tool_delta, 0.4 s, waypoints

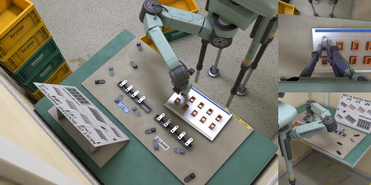R 117 1319 640, 15 97 17, 75 0 -66, 14. Base. Camera 1376, -7 90 44, 100 8 0

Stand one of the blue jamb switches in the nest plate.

R500500502500500500494 B500500500
